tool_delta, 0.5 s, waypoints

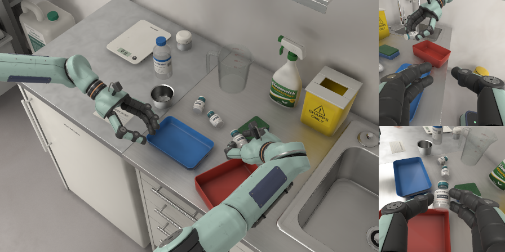R 133 1068 780, -30 66 68, 90 -4 44, 28, tips 0 -26 176, 15 23 178, -15 25 178. L -148 1041 801, 75 39 -53, -47 -24 -85, 38, tips 0 31 177, 15 -30 178, -15 -30 178. Camera 1202, -2 78 62, 100 2 0

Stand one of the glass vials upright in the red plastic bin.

R520380523540531480485t500512496i500493498m500492498 L506466537497528529501t500500499i500500500m500500500
